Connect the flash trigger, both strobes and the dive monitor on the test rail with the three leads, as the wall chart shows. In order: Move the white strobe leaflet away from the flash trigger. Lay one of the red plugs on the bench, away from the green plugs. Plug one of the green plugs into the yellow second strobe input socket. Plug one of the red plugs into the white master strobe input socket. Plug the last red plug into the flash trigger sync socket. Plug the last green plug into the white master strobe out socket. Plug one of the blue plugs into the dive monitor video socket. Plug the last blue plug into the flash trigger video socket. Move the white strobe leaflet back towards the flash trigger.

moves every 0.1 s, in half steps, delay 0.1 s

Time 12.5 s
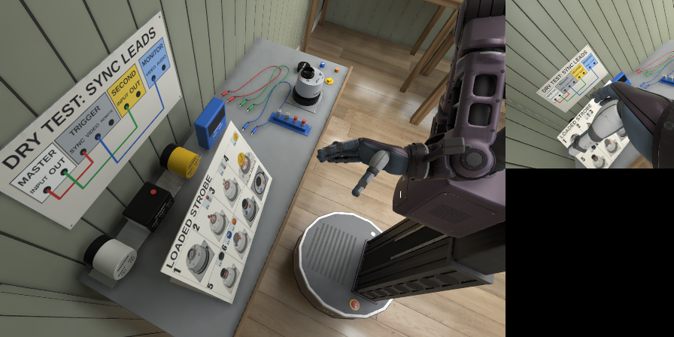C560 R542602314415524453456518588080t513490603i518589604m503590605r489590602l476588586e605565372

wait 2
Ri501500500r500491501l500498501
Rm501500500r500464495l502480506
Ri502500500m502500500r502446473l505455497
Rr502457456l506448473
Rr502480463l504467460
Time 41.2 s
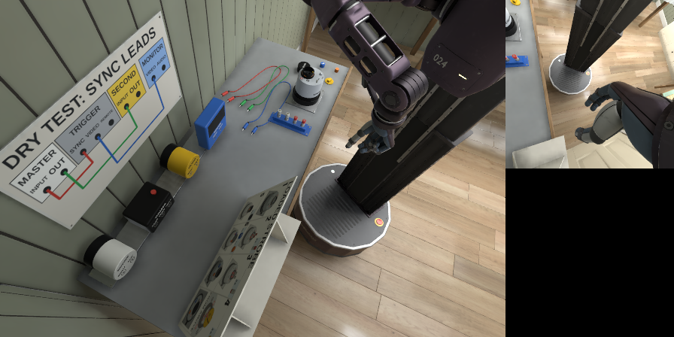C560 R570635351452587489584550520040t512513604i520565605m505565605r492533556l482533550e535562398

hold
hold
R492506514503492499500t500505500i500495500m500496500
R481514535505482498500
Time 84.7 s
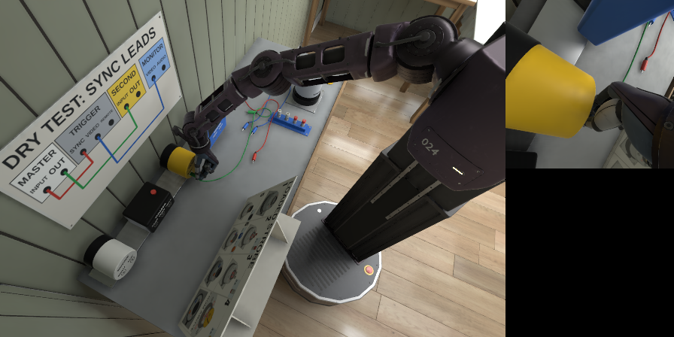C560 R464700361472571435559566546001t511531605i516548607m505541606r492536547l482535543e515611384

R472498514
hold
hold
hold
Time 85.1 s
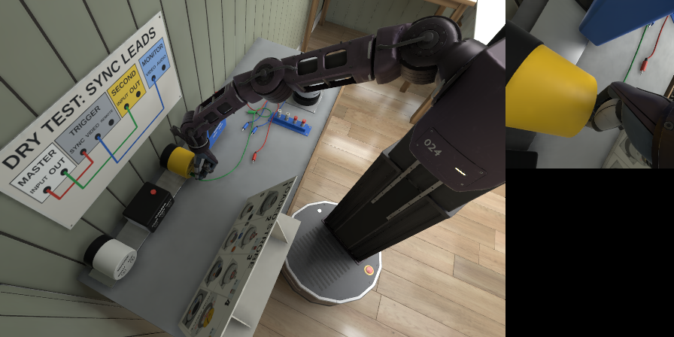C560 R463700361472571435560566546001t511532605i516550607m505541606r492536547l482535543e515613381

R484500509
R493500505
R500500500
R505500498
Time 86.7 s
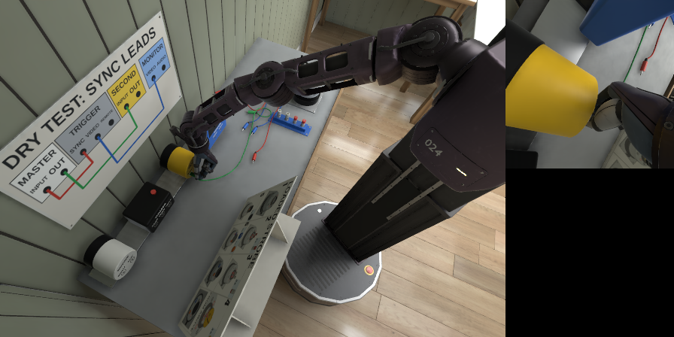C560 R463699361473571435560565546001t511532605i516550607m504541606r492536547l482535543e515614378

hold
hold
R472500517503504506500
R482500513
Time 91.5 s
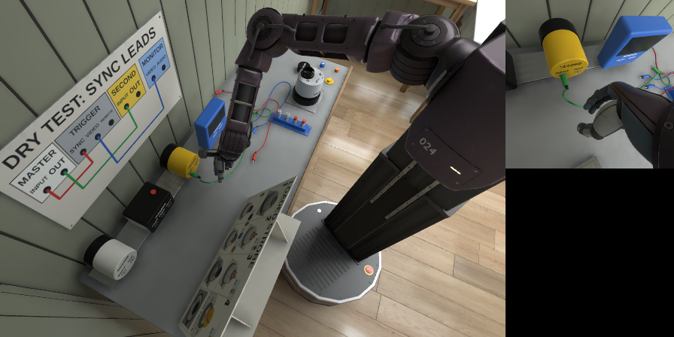C560 R481690356492588453476544587024t513521604i519557605m506558605r492534555l482533550e513594397

R491488495519468506500
R491488495519468506500
R493488496519468506500
R493488496519468506500
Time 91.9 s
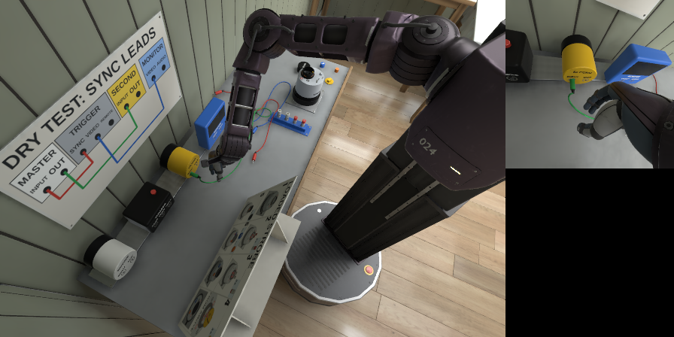C560 R479687356498594466454530584024t513521604i519557605m506558605r492534555l482533550e511592394

R493488496519468506500
R491488495519468506500
R494488494519466506500
R493490496519468506500
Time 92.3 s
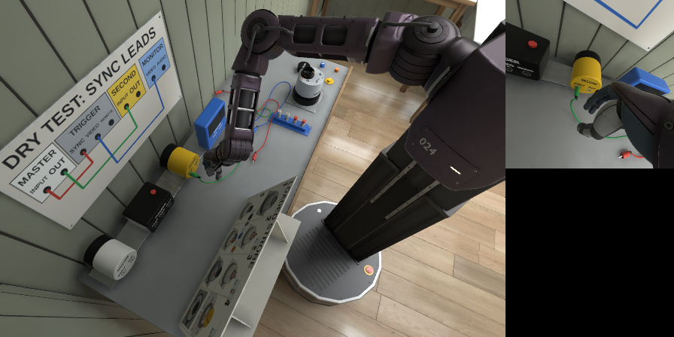C560 R477685356501598479434516573024t513521604i519557605m506558605r492534555l482533550e510592392

R493488496517468507500
R495490497515474506500
R497492496513480505500
R497494496510486503500
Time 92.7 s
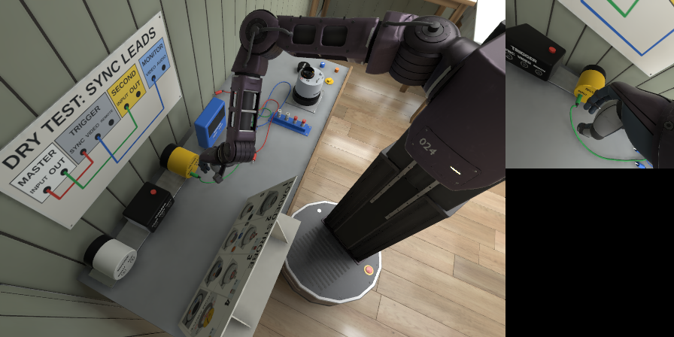C560 R475683356499600492418504557024t513521604i519557605m506558605r492534555l482533550e509591391

R499496497506490501500
hold
hold
hold
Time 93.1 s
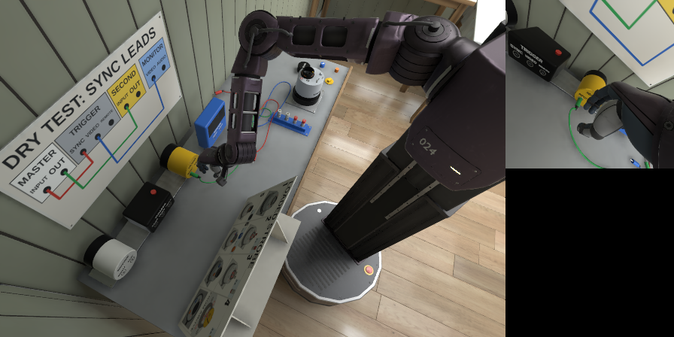C560 R474682355498600497414500551024t513521604i519557605m506558605r492534555l482533550e509591390

B495498503
B487495508
B477491513
B468487518
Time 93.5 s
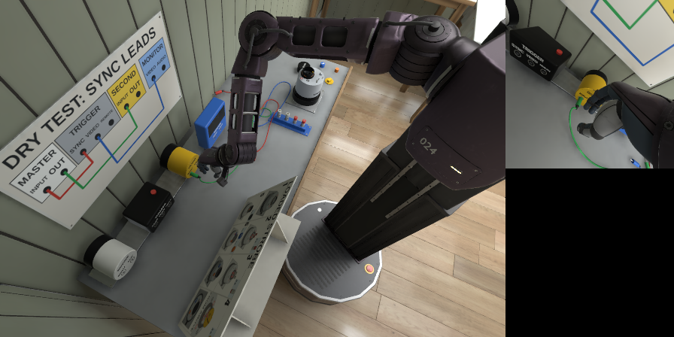C560 R475683355499600498413500550024t513521604i519557605m506558605r492534555l482533550e510591391

B460483523
B454480526
B448477530
B444475533
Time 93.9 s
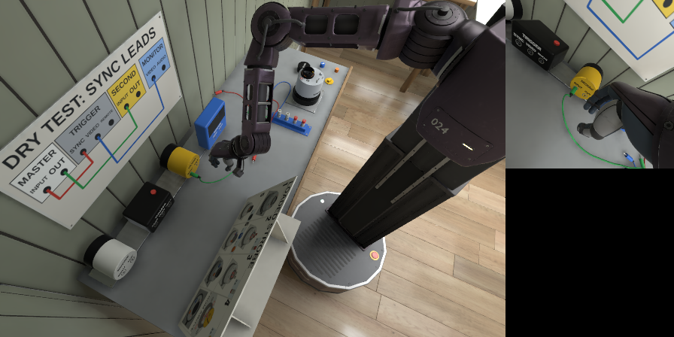C560 R484682362499600497410500544024t513521604i519557605m506558605r492534555l482533550e516591400

B442474535
B440474535
B438473536
B439473535
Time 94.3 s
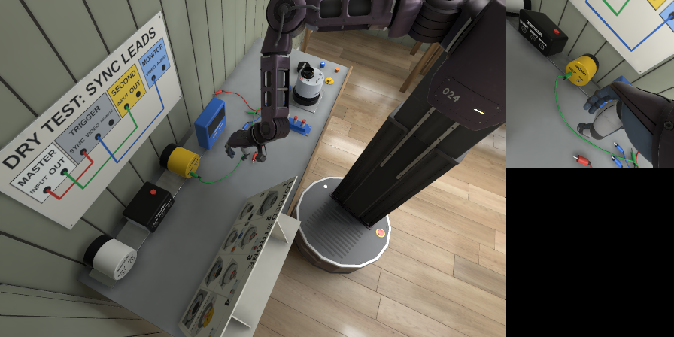C560 R497682372499600497406500534024t513521604i519557605m506558605r492534555l482533550e524591413

B443475534
B447477531
B452479528
B458482525
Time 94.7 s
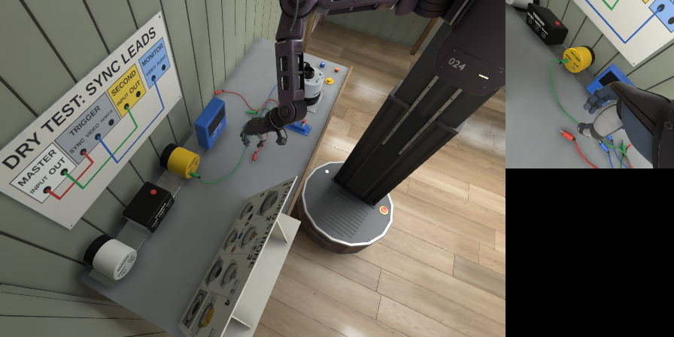C560 R509682384499600497403500524024t513521604i519557605m506558605r492534555l482533550e532591427

B465485521
B472489516
B481492510
B490496505
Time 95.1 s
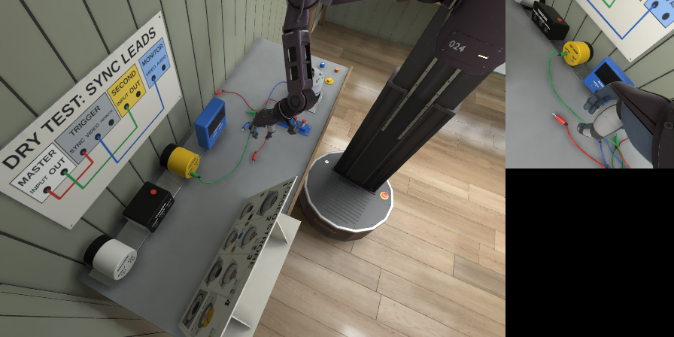C560 R515682392499600497402500518024t513521604i519557605m506558605r492534555l482533550e535591436

hold
hold
hold
hold
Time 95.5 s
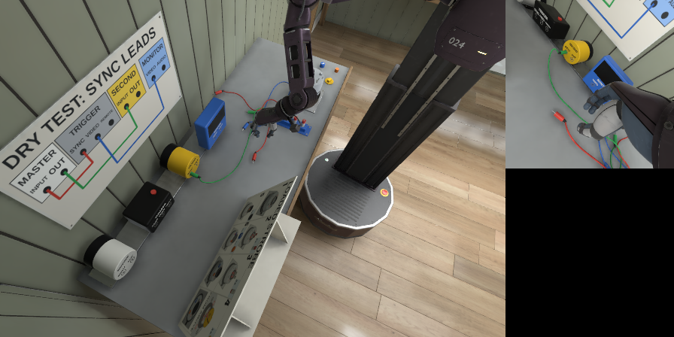C560 R516682393500600497401500517024t513521604i519557605m506558605r492534555l482533550e536591437

hold
R492520510
R483542514
R483544514
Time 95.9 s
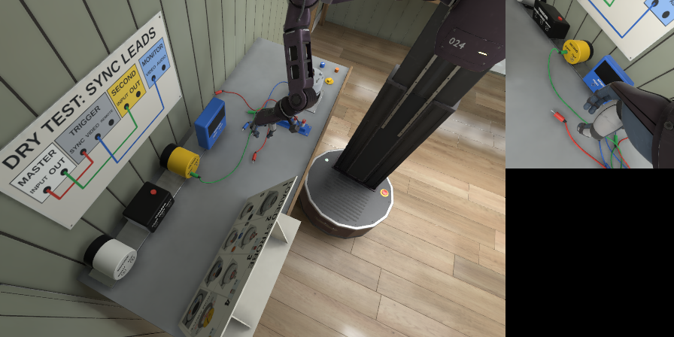C560 R515684393499600497401500517024t513521604i519557605m506558605r492534555l482533550e536591437

R487532511
R492520507
R497512505
R498506504
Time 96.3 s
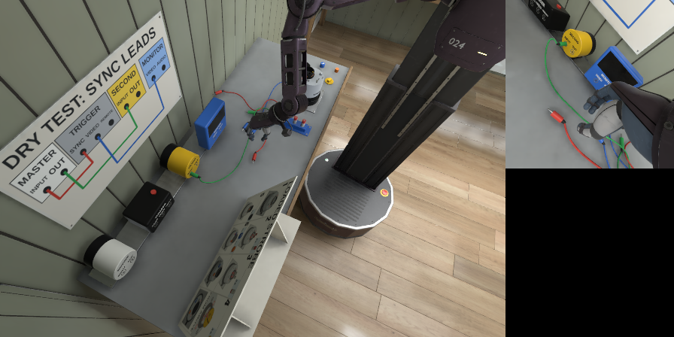C560 R512692396500600497401500517024t513521604i519557605m506558605r492534555l482533550e537596436

hold
hold
hold
hold
R501512489500502500500
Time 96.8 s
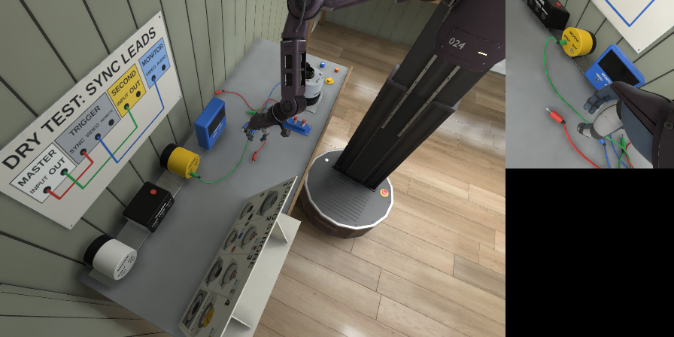C560 R511693396500600497401500517024t513521604i519557605m506558605r492534555l482533550e537596436

R500528479500504500500
R498542471500506500500
R498550467499506502500
R499546472499506502500
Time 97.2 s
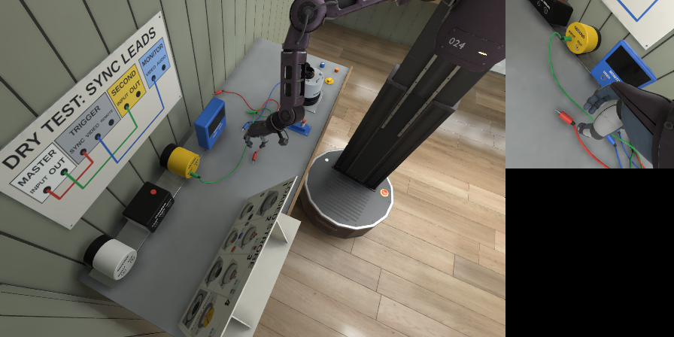C560 R511700392500600497402500520024t513521604i519557605m506558605r492534555l482533550e539601430

R501536482
R500524491
R501518498
R502514501
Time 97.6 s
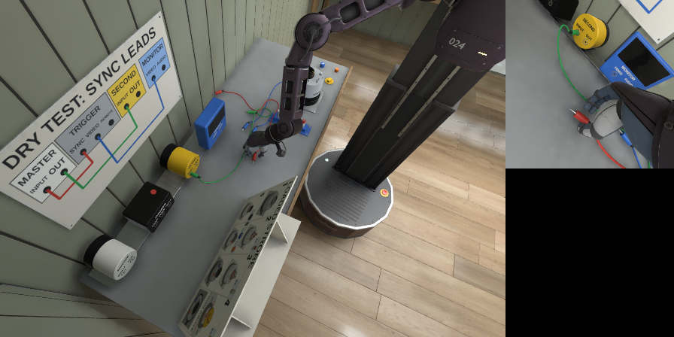C560 R510708388499600497403500522024t513521604i519557605m506558605r492534555l482533550e543609422

R503514499
hold
hold
hold
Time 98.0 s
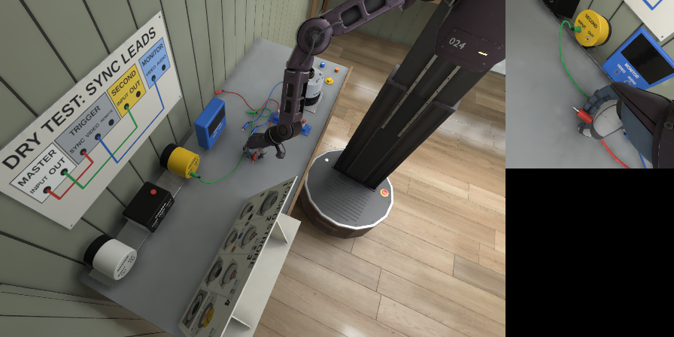C560 R510709388499600497403500522024t512521604i519557605m506558605r492534555l482533550e544610422

Rt500505500i500496500m500495500
hold
R502498501i500496500
Rt500505500i500496500m500495500
Rt500505500i500496500m500495500
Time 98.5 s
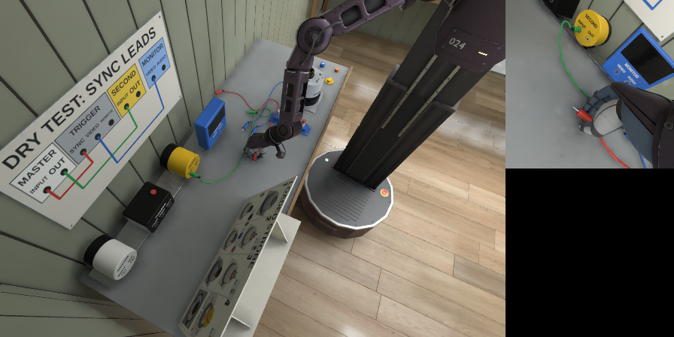C560 R510709388499600497403500522015t512525605i519553605m506553605r492534555l482533550e544610422

Rt500505500i500496500m500495500
Ri500496500m500499500
Rt500503499i501500500m499499499
Rt501510497i500497499m499495498r500500499l500500499
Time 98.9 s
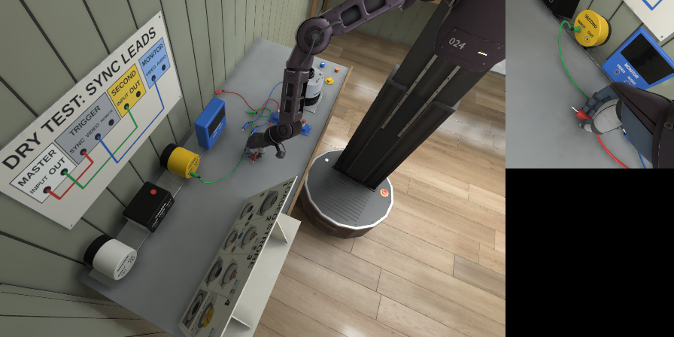C560 R510709388499600497403500522010t512527605i520550606m506550606r492534555l482533550e544610422

Rt502518493i499493497m499491496r500500497l501500498
Rt502522491i498490496m499489495
Rt502521492l501500498
Ri498490496r500500498l500500498
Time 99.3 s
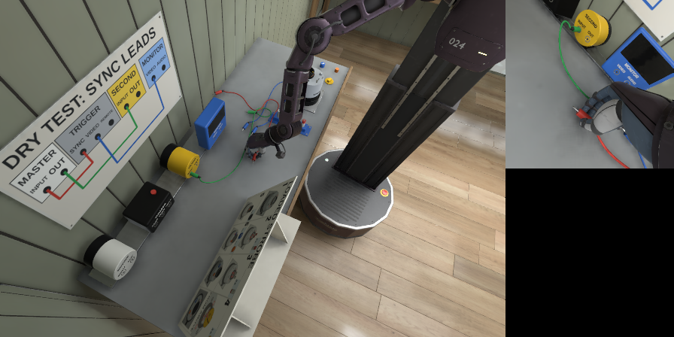C560 R510709388499600497403500522007t513529604i520550605m505549605r492534553l483533548e544610422

Rr500500498
Rr500500498l500500498
hold
R503498499r500500498l500501498
R503488499
R502476501
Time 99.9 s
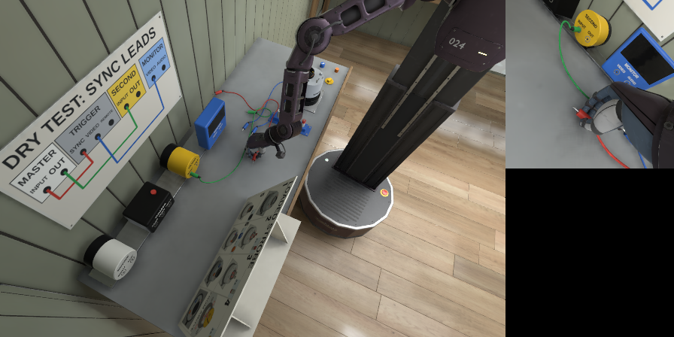C560 R510709388499600497403500522007t513529604i520550605m504549605r492534550l482533545e544610422

R501454503r500501499l500501499
R503436504500502500500
R503428506498506499500
R506430510496510498500t502520492r499501499l500501499e478448531
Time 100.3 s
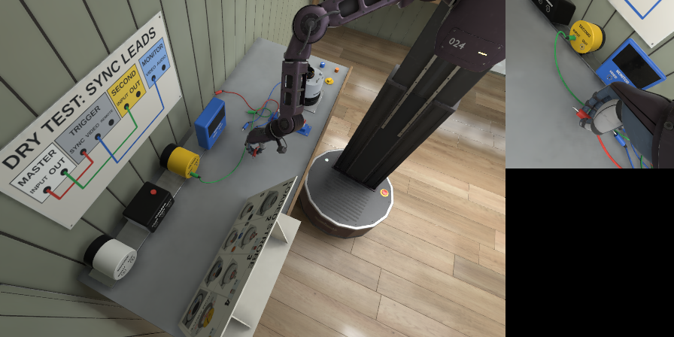C560 R510700389499600496403500523007t513529604i520550605m504549605r492534548l482534544e540603426

R509450516493520496500
R511476522489528494500
R510488524488534493500
R511492526488536493500
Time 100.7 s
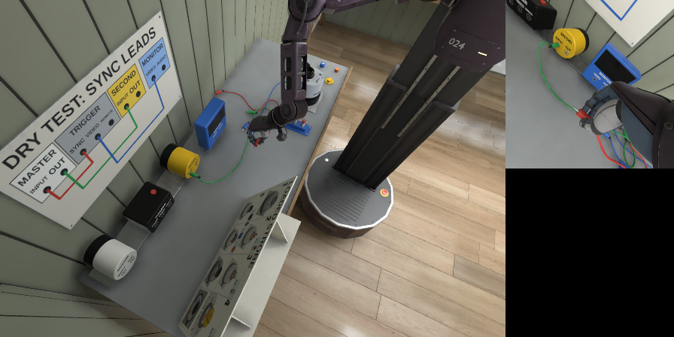C560 R511690392501600491407504536007t512529604i520550605m504549605r491535547l482535543e537596433

R511494526488534493500
R513494526488534493500
R513492526488536493500
R512492525488536493500
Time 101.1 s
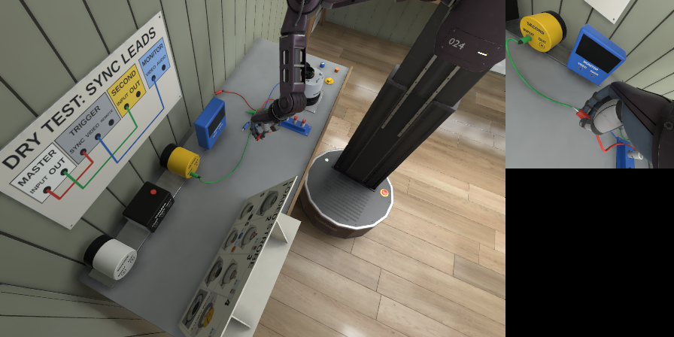C560 R513688397502598481420513558007t512529604i520550605m504549605r491535547l482535543e537595438

R512492525488534493500
R512492527488534493500
R512492527488534493500
R513492526488534493500
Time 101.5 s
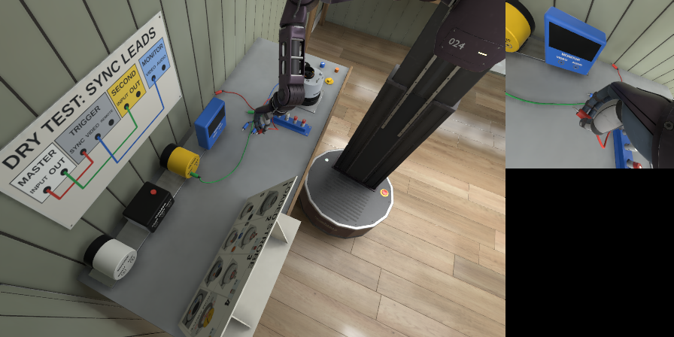C560 R516687402501596472438523575007t512529604i520550605m504549605r491535547l482535543e537593445

R513492523487534495500
R512494525489534496500
R513494526488536493500
R513492526488536493500t501520492i498489496r500501499
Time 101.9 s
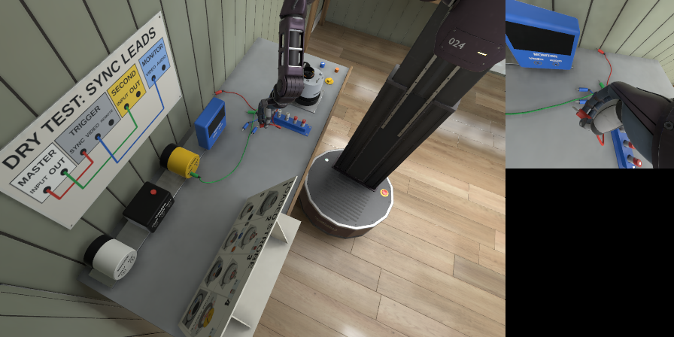C560 R518685408496593463460532586007t512529604i520550605m504549605r491535547l482535543e537592451

R512492525488534493500
R512494525488534493500
R513494526488534493500
R514492524488534493500
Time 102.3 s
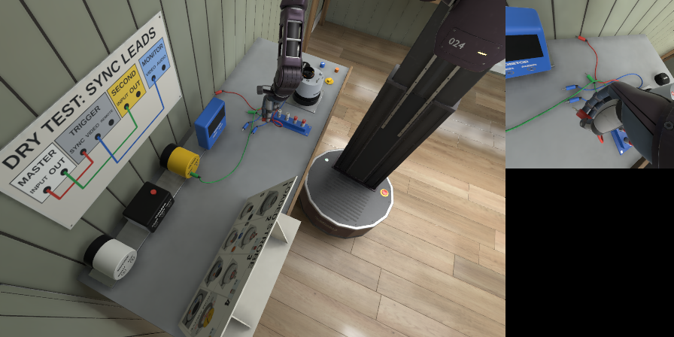C560 R520684414489589456489543589007t512529604i519549605m504549605r491536547l482535543e539589459

R513492526488536493500
R513494526488534493500
R514492524488534493500
R513492523487534495500
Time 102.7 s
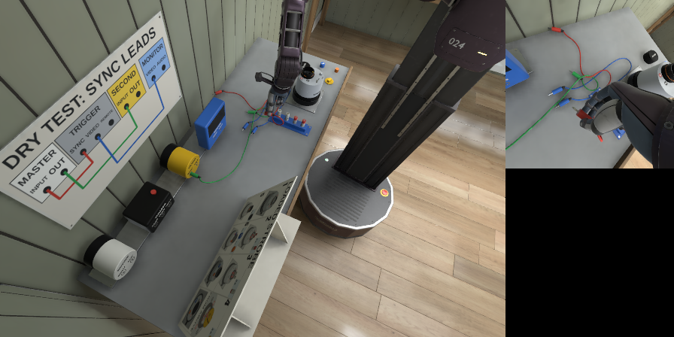C560 R522683418483586452511551586007t512529604i519549605m504549605r491536547l482535543e540587464

R510494519489528494500
R508496514491522495500
R507496508495516497500
R506498506498510499500
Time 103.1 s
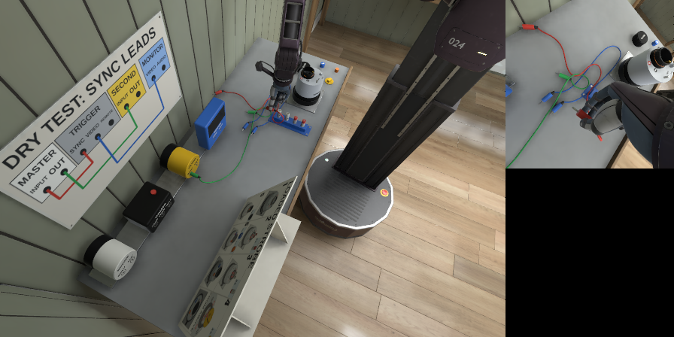C560 R524681422475582449531556577007t512529604i519549605m504549605r491536547l482535543e542585469

R504498502
hold
hold
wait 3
R501500498
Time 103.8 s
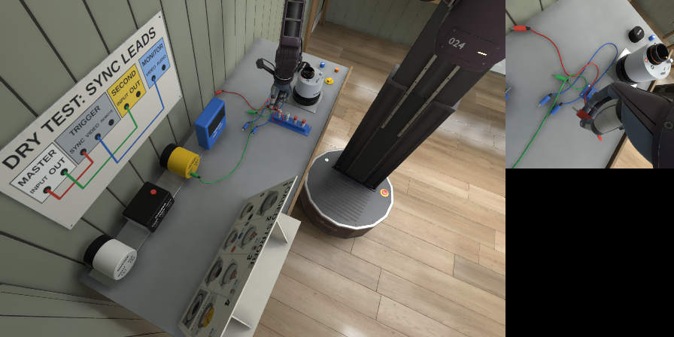C560 R524681423474582450535557575007t512529604i519549605m504549605r491536547l482535543e543584470

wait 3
B502500500
B507501500
R502500496 B515503500
R501500494500500500500 B523504500
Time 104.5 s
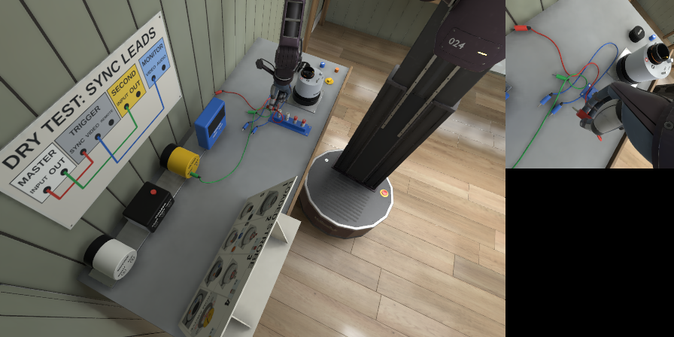C560 R523681423473582449534557574007t512529604i519549605m504549605r491536547l482535543e542584469

B531505500
B537506500
B544507500
B550507500
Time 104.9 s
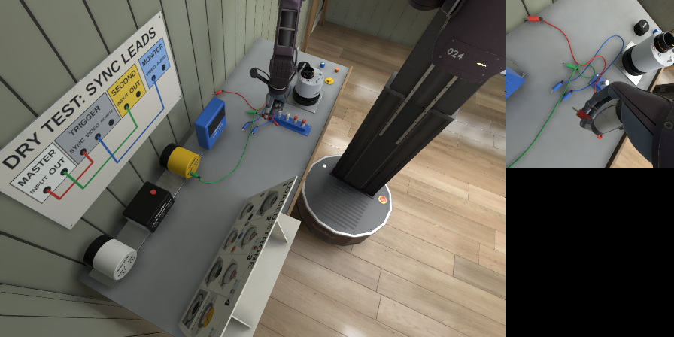C560 R518681410474582449534557574007t512529604i519549605m504549605r491536547l482535543e536584457

B555508500
B559509500
B562510500
B565510500
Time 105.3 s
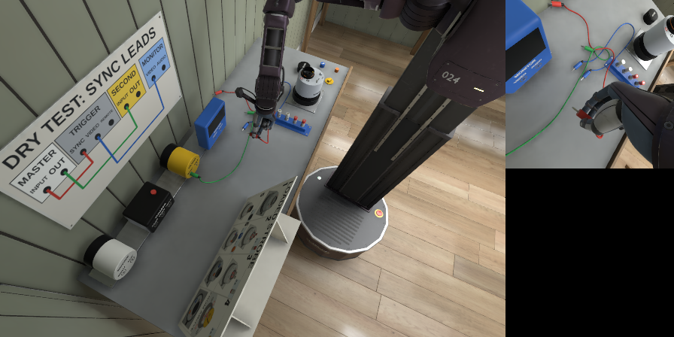C560 R507681389474582449534557574007t512529604i519549605m504549605r491536547l482535543e526584436

B567511500
B569511500
B569511500
R501500498 B569511500
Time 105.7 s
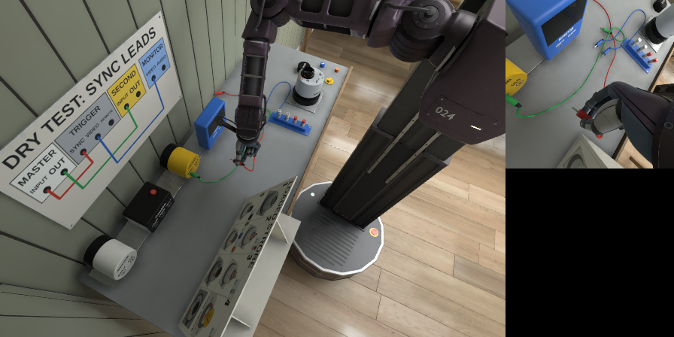C560 R494681362474582449535557574007t512529604i519549605m504549605r491536547l482535543e513584409

B565510500
B564510500
B560509500
B556509499
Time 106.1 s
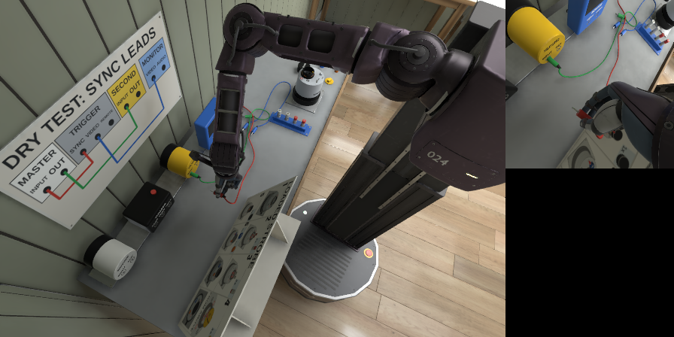C560 R481681335474582449535557575007t512529604i519549605m504549605r491536547l482535543e500584382

B550508500
B545507500
B539506500
B532505500
